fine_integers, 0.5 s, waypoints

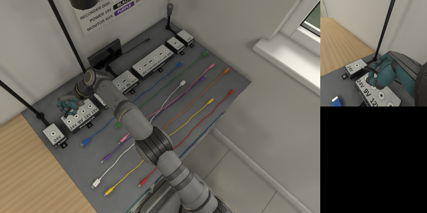R 668 114 914, -22 48 -85, 90 43 0, 2, tips 15 27 90, 15 48 92, 6 37 55. Base. Camera 205 105 1655, 29 -34 -90, -70 -72 5
66757,11437,91409,-14152,-22326,-4070,225,1515,2727,9015,1537,4771,9151,561,3654,5463,0,0,0

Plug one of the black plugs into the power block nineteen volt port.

66670,10897,92135,-14273,-22605,-4043,11,1591,3413,8746,1656,4155,8873,556,3651,5511,-7,-1,1
